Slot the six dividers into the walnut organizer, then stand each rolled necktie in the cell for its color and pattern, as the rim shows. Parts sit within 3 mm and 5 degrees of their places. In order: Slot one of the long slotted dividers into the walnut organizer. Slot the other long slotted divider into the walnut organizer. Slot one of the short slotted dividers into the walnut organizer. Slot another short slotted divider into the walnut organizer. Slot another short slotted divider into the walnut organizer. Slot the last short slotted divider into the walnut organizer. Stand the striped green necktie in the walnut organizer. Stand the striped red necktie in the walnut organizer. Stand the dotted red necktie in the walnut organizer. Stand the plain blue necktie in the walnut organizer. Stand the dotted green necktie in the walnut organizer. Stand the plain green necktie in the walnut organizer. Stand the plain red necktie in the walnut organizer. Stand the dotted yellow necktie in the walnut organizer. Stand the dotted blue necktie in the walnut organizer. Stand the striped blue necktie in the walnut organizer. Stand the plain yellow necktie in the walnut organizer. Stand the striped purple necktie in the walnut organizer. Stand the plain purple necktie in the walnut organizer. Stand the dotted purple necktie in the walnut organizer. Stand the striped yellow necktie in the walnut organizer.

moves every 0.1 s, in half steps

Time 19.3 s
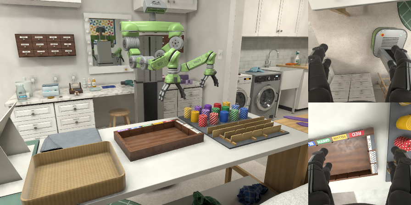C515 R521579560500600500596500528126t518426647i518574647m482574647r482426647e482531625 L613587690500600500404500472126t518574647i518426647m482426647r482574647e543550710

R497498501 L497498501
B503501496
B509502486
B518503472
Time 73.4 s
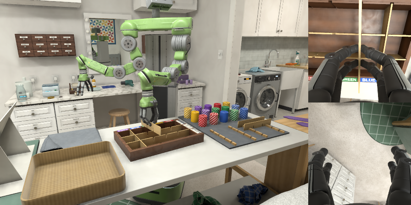C515 R354590660500600500472500404126t518426647i518574647m482574647r482426647e427551658 L486603516507599490411501455000t518507647i518493647m482493646r482507646e520547590

hold
L502514504500502500500
L502528504
L502532504
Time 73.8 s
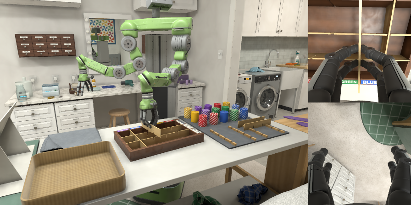C515 R354590660500600500472500404126t518426647i518574647m482574647r482426647e427551658 L486607517507599490410502456000t518507647i518493647m482493646r482507646e520548590

L501526503
L501522503503502502500
L502522504507500504500
L502520504510500506500
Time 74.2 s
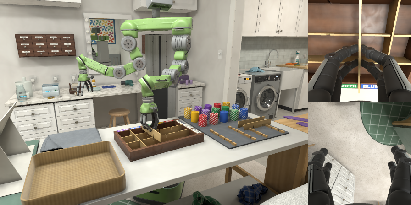C515 R354590660500600500473500404126t518426647i518574647m482574647r482426647e427551658 L486612516505600492410501456000t519507647i518493647m482493646r482507646e521550589

L502520501515500507500
L502524501513500506500
L502530501507500504500
L502532504503500502500
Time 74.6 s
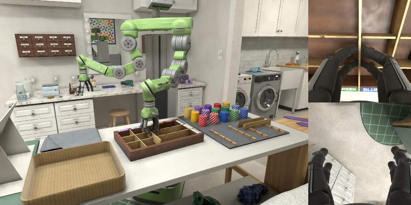C515 R354590660500600500473500404126t518426647i518574647m482574647r482426647e428551658 L487618516502600500410501457000t519507647i518493647m482493646r482507646e520550585

L501530506
L501526506
L501518506
hold
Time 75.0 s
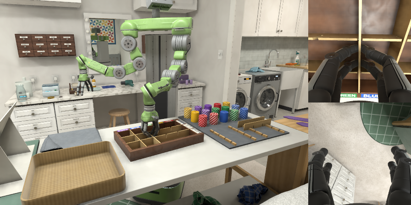C515 R354590660500600500472500404126t518426647i518574647m482574647r482426647e427551658 L487622516502600500410501457000t519507647i518493647m482493646r482507646e520551584

hold
L502498501500500500500
hold
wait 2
Lt500484492i500524487m500521489r500480490
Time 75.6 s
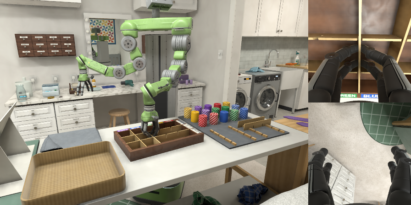C515 R354590660500600500472500404126t518426647i518574647m482574647r482426647e427551658 L487622516502600499410501457000t518507647i518492647m482493646r482508646e520551585

Lt500493497i500511495m500509496r500491496
Lt500501500i500499500m500499500r500501500
Lt500501500
Lt500502500i500499500m500499500r500501500
Lt500502500i500499500m500498500r500502500
Lt500505500i500496500m500496500r500504500
Lt500508499i500491499m500492500r500509500
Li500493499m500494500r500507500
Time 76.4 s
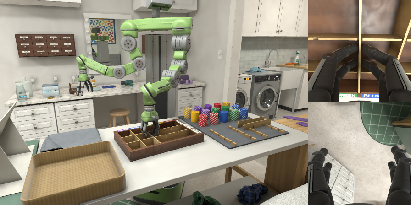C515 R354590660500600500472500404126t518426647i518574647m482574647r482426647e427551658 L487622516502600500410501457011t518514647i518487647m482487646r482513646e520551585

Lr500504500
Lt500501500i500499500
L501480503m500499500
L502456504
